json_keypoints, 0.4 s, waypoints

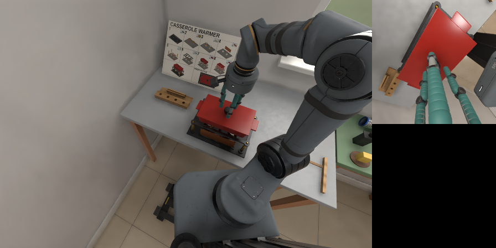R 401 -42 988, 0 1 -100, -68 -73 0, 52. Base. Head -4 58. Camera 9 164 1518, 53 -4 -85, -7 -100 0
{"arm": {"points": [400.8, -43.2, 1108.5, 425.3, -15.8, 988.7, 376.2, -69.0, 988.3]}, "base": [0.0, 0.0, 0.000], "head": [-0.071, 1.013]}

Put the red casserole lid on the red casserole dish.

{"arm": {"points": [401.1, -43.4, 1172.8, 429.6, -11.5, 1053.0, 372.2, -73.5, 1052.6]}, "head": [-0.072, 1.013]}
